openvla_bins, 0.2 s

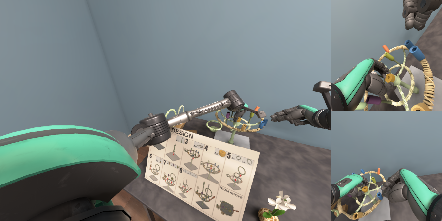R 457 33 492, -40 33 86, 76 -40 51, 0, tips 14 41 124, 23 49 125, 6 50 125, -10 41 60, -21 40 54. L 385 42 642, 14 68 72, -75 55 -38, 18, tips 18 -29 124, 23 -66 126, 6 -60 125, -10 -43 56, -22 -41 51. Base. Head 48 28. Camera 609, -8 -85 -53

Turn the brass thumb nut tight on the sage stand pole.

128 128 128 128 128 128 0 128 128 128 128 128 128 128 128 128 128 128 128 128 128 128 128 128 128 128 128 128 8 127 129 128 128 128 128 128 127 128 128 128 128 128 128 128 128 128 128 128 128
